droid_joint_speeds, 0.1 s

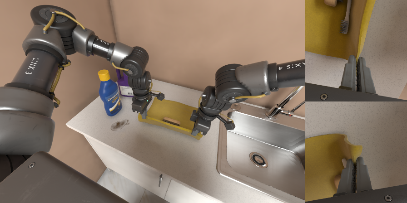R joints 117 0 -126 104 -44 19 -77, 477 -13 88, -1 10 -99, -100 -1 1, 4. L joints 114 33 -122 117 -62 11 82, 471 232 88, -1 -6 -100, -100 -1 1, 4. Torso joints 767. Base. Camera 126 34 558, 67 30 -68, 41 -91 0

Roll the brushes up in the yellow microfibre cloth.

[-0.10, 0.07, -0.08, -0.46, 0.09, 0.23, -0.37, 1.00, -0.09, -0.09, -0.01, -0.72, 0.01, 0.31, -0.54, 1.00, 0.000, 0.000, 0.000, 0.00]
